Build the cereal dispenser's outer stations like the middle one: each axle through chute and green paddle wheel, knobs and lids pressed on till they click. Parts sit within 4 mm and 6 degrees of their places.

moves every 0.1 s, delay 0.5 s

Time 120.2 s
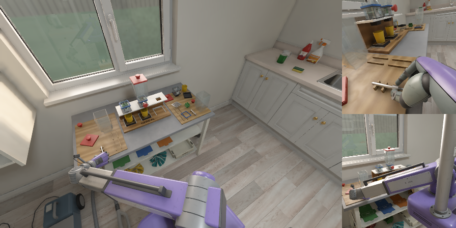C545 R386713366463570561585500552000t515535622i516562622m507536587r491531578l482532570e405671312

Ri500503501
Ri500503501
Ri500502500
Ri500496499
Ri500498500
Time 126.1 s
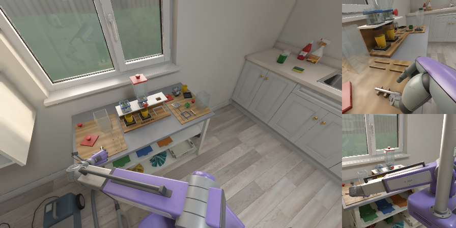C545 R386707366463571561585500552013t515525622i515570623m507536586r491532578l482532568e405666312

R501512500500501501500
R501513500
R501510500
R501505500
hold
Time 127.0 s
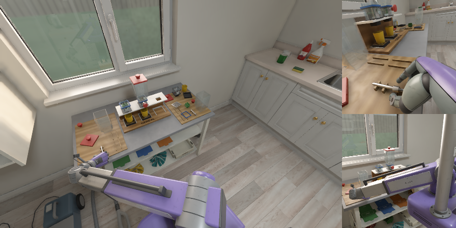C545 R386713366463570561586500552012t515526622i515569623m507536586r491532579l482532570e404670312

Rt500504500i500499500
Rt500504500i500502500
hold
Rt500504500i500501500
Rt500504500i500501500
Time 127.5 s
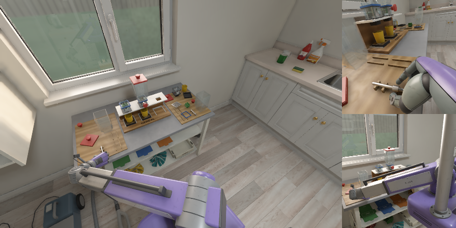C545 R386713366463570561586500552007t515528622i516564622m507536586r491532579l482532570e404671312

Rt500504500i499502500
Rt500503500
Rt500503500
Rt500503500i500502500
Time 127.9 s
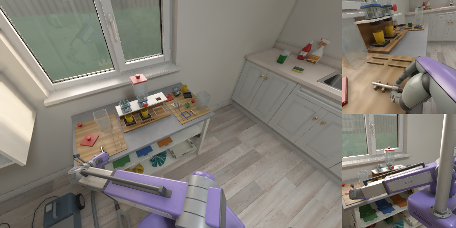C545 R386713366463570561586500552003t515533622i516565622m507536586r491532579l482532570e404671312

Rt500499500i500501501
hold
hold
Ri500496500
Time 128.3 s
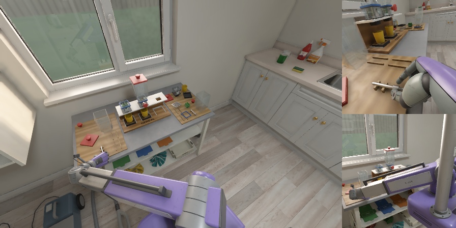C545 R386713366463570561586500552000t515537622i515567622m507536586r491532579l482532570e404671312

Rt500499500i501494499
hold
hold
Rt500499500i500501500
Ri499503501
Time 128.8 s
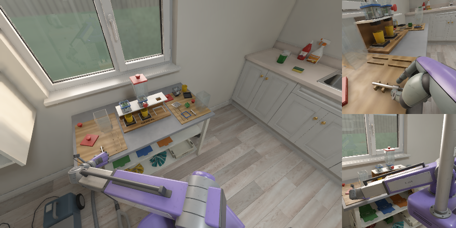C545 R386713366463570561586500552002t515536622i515568623m507536586r491532579l482532570e404671312

hold
Ri500501500
Ri500498500
hold
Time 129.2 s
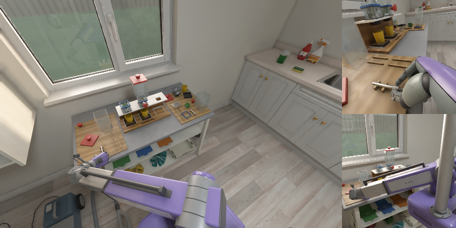C545 R386713366463570561586500552000t515535622i516562622m507536586r491532579l482532570e404671312

Ri500499500
Ri500498500
Ri501496499
Ri501495499
hold
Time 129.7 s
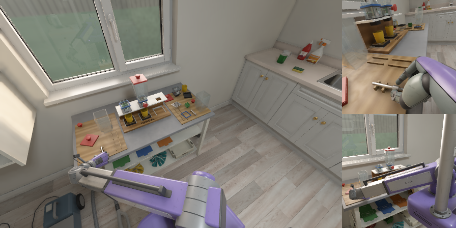C545 R386713366463570561586500552001t515534622i516564622m507536586r491532579l482532570e404671312

Ri499504501
Rt500503499i499506501
Rt501507498i500501500m500499497r500499496l501500498
Rt501510497i501494499m500498496l501499496
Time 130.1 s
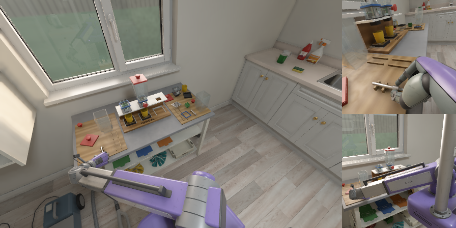C545 R386713366463570561586500552000t515534622i516561622m507536586r491532579l482532570e404671312

Rt501510497i501492498m500498496r500499496
Rt500506498i500496499m500498496r500499496l501499496
Rt500507498i500496499m500498496r500499496l501499496
Ri501495499m500499496r500499496
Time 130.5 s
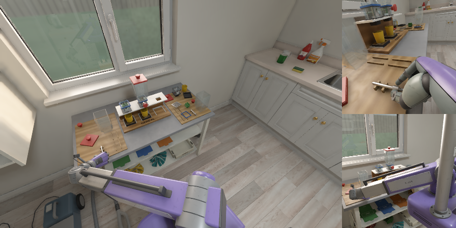C545 R386713366463570561586500552000t515535621i516564622m507536586r491532579l482532570e404671312

Rm500499496r500499496l501500496
R501500501t500507498m500499496r500499496
Ri500494499m500499496r500499496l501500497
Rt501508497i501493498m500499496r500499496l500500497
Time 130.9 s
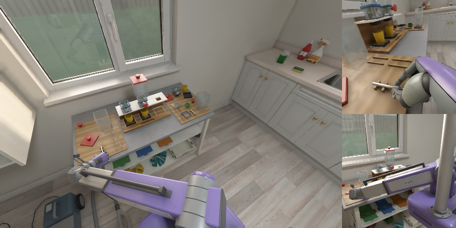C545 R386713366463570561586500552000t516539621i516561622m507534581r491530574l483531565e404671312

Rt501510496i501491498m500499496r500499496
Rt501512495i502490497m500500496r500500496
Rt501513495i502489497l500501499
Rm500500497r500500497
Rt501513495r500500497
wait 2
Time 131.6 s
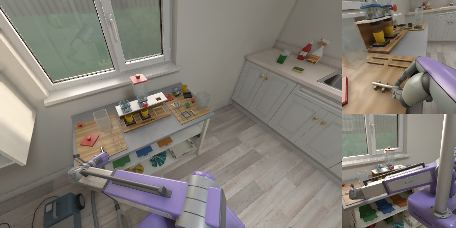C545 R386713366463570561586500552000t516539621i516560622m507532574r492528567l483530558e404671312

R501488501
R502475502
R510463509499500500500
R519459518499501500500t501510496i501491497m500500501
R527460526t499495503i499503501m499504517r499503514l499501514
R520474519500501501500t499498502i499500500
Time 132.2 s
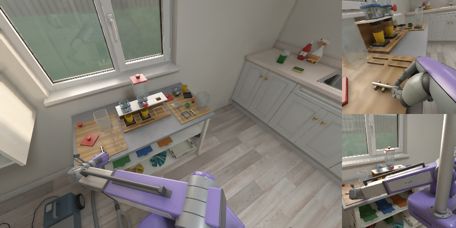C545 R386713366463570561586500552000t516540621i517560622m507532570r492528564l483531556e404671312

R510489508t499500502i500499500
R502498501i500497499
hold
R500502499500500500500t499496500i500502501
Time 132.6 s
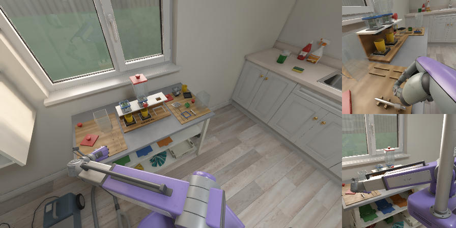C545 R390699370464571560586501551000t516545619i517556621m507532570r492529564l483531557e408660314

R494509493t499492499i499506501
R489518488t499490499i499509502
R485523485501500500500t499488500i498510502
R485524484t500491500i499509501
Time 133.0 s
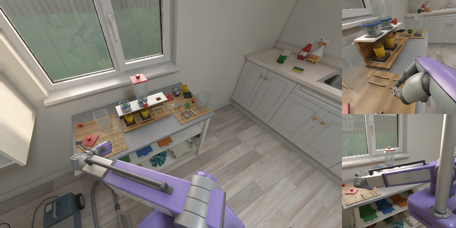C545 R394695374463571560586502551000t516542623i517555621m506536584r491532578l482532570e412654318

R486521486501499499500
R490516489
R495508494
hold
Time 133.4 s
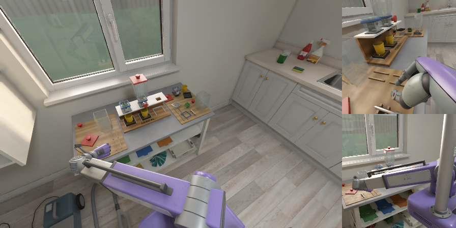C545 R391699371464571560586501551000t515534622i516562622m506536586r491532578l482532570e410657317

hold
R501507501
R501514501500501501500
R501516500
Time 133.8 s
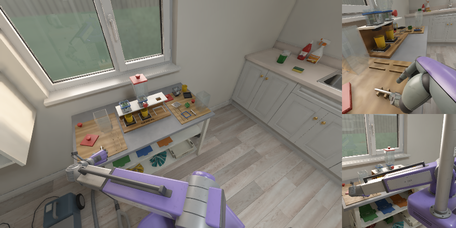C545 R386707366464570561586500551011t515527622i515569623m506536587r491532578l482532570e405666312

R501512500
R500506500
R501502500
hold
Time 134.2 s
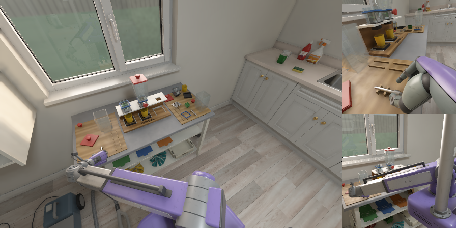C545 R386709366464571561586500551011t515527622i515569623m506536587r491532578l482532570e404667312

hold
hold
Rt500504500i500495499
Rt500506500i501493499
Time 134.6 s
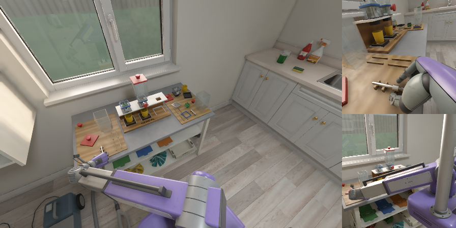C545 R386714365464570561586500551011t515527622i515569623m506536587r491532578l482532570e404672312

Ri501495499
Rt500505500i500500501
Rt500504500
Rt500504500
Rt500504500i500498500
Rt500504500i501496499
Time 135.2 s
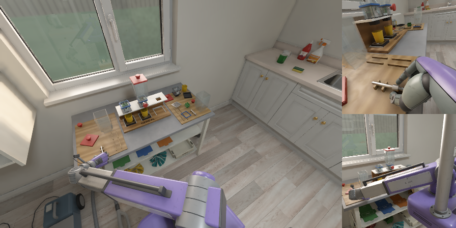C545 R386714365464570561586500551005t515530622i516564622m506536587r491532578l482532570e404671312

Rt500504500i501495499
Rt500501499i500499500
Rt501507497i500495499m501500499r500499498l501500500
Rt501512495i501489498m501498496r500499496l501499496
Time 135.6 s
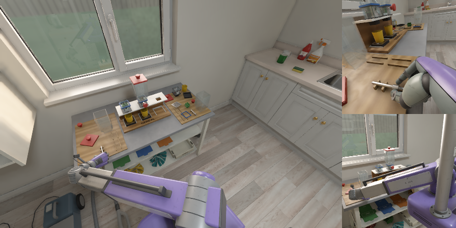C545 R386714365464570561586500551000t515535622i516565623m506536587r491532578l482532570e404671312

Rt502514494i502485496l502499496
Rm500498496r500499496l502499496
Rt501515494i502485496m500498496r500499496l502500496
Rm500498496r500499496l501500496
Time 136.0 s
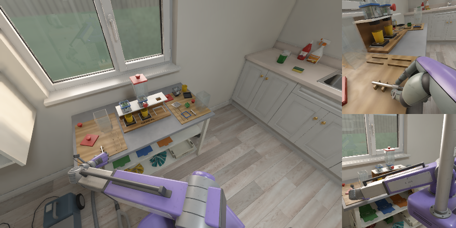C545 R386714365464570561586500551000t515537622i516563622m506536587r491532578l482532570e404671312

Rm500499496r500499496l501499496
Rt502515494m500499496r500499496l500499496
Rm500499496r500499496
R501497500m500499496r500499496l500500498
R501487500m500499496r500500496l500501498
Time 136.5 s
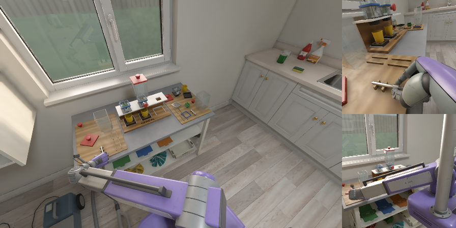C545 R386714365464570561586500551000t515538621i516561622m507534582r491530573l483531564e404671312

R502475502m500499496r500500496
R509464509499499501500
R518458518m500500497r500500496
R528458526499500502500
R533461530
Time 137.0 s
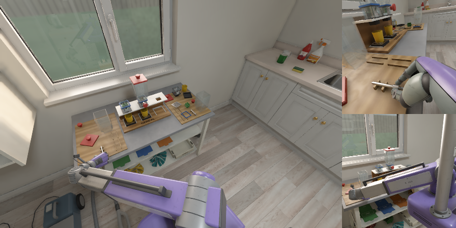C545 R386713365464570561586500551000t515538622i516561622m507533577r491529569l483530559e404671312

R537464533501501502500m500501498
R538466534501502502500
R538469534501503502500
R538470534501504501500
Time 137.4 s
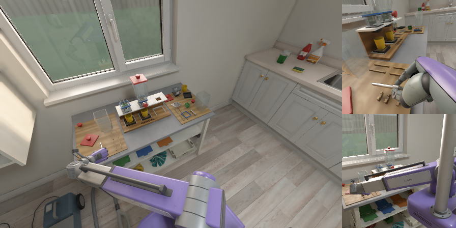C545 R379699371464571560586502550000t515538622i516561622m507532573r492529566l483531557e398658316

R539471535502504501500
R540473535502503500500
R540473537502503500500
R539475538501503499500
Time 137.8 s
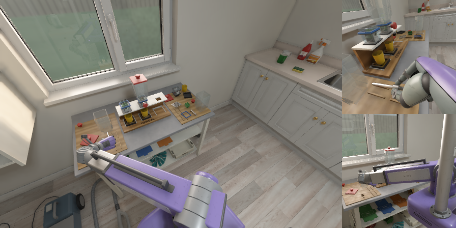C545 R402688381462570560586504550000t515538622i516561622m507533570r492529565l483531556e420648324

R533480539500501498500
R526486538500498496500
R513495532
R501503523500499498500
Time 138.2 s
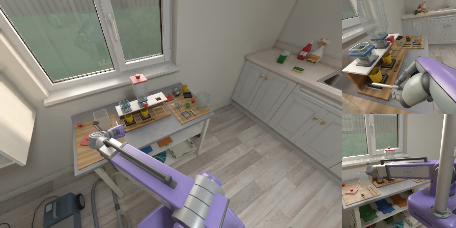C545 R418675396464569563589504546000t515538622i516561622m507533570r492529565l483531556e435637337

R496505513
R497502505
R500499500501500500500
hold
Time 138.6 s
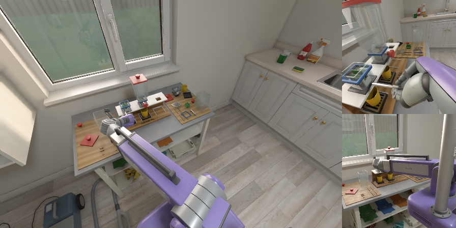C545 R429669410466570563589502546000t515538622i516561622m507533570r492529565l483531556e441633347

hold
R501500500502500501500
R501501501504499502500
R501501501504499502500
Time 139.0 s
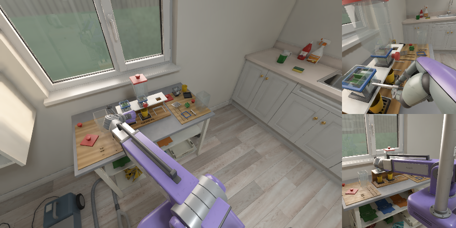C545 R429670416467571562588500547000t515538622i516561622m507533570r492529565l483531556e440634352

R501500500
hold
hold
R501499501
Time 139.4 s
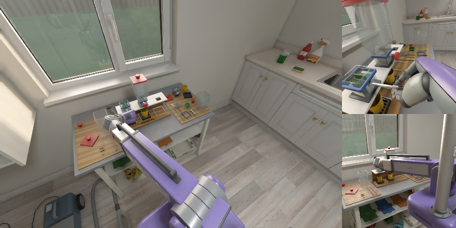C545 R429670416466569564588500547000t515538622i516561622m507533570r492529565l483531556e441635352

R501499502500501500500
R500499503
R500499503
R499499503
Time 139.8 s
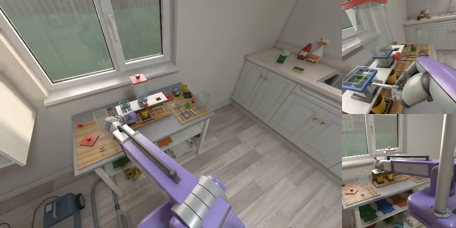C545 R428670416465567565588500548000t515538622i516561622m507533570r492529565l483531556e441636351

R500499503
R500499502
R500499502
R499499502
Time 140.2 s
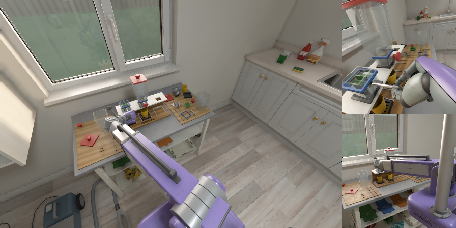C545 R428670417466567565588500547000t515538622i516561622m507533570r492529565l483531556e441636352

R499499503
hold
R500499502
R500499502
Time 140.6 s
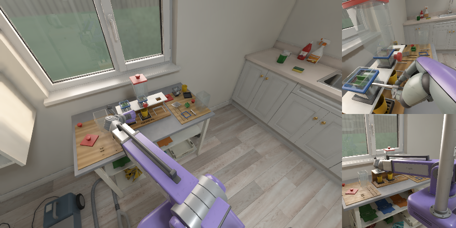C545 R428670418466567565588500547000t515538622i516561622m507533570r492529565l483531556e440636353

hold
hold
hold
hold
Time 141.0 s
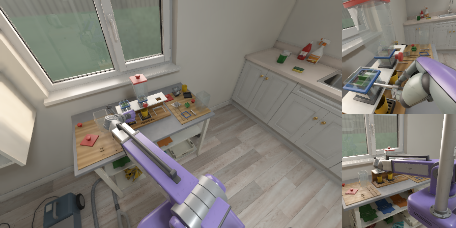C545 R427670419466567565588500547000t515538622i516561622m507533570r492529565l483531556e439636354

R500499502
R499499504
R498499505
R498499505
R498499505
R498499505
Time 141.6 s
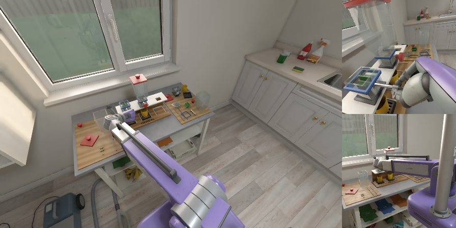C545 R427670420466567565588500547000t515538622i516561622m507533570r492529565l483531556e439636354

R498499505
R498499505
R498499505
R498499505
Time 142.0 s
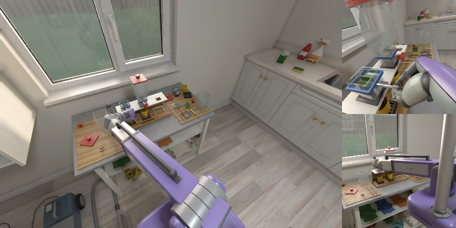C545 R426670421466567565588500547000t515538622i516561622m507533570r492529565l483531556e438636356

R499499505
R499499505
R498499505
R498499505
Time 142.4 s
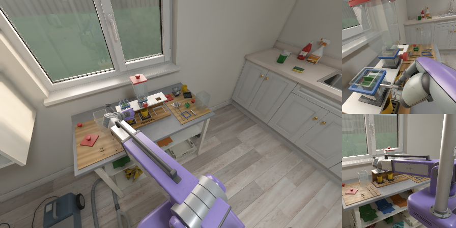C545 R424670424466567565588500547000t515538622i516561622m507533570r492529565l483531556e436636358

R498499505
R499499505
R498499505
R498499505
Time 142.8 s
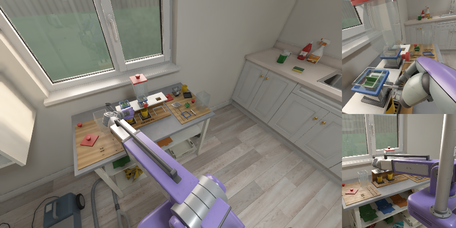C545 R423670425466567565588500547000t515538622i516561622m507533570r492529565l483531556e435636360

R498498505
R498498505
R498499505
R499499505
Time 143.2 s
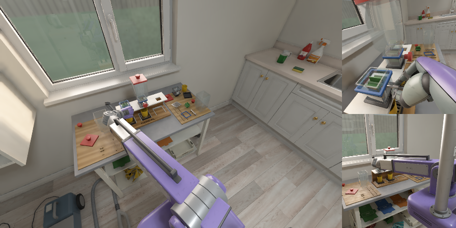C545 R422670427466567565588500547000t515538622i516561622m507533570r492529565l483531556e434636362

R500499503
hold
Rt503515494i502486496
hold
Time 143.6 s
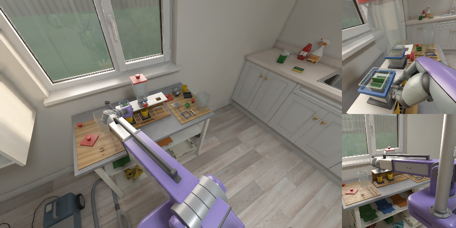C545 R421670429466567565588500547000t515538622i516561622m507533570r492529565l483531556e433636364

hold
R501499500500500501500t502508497i501493498r500500499
Rt499500500i500501500r500500499l499500500
Rt500499500r499500500l500500499
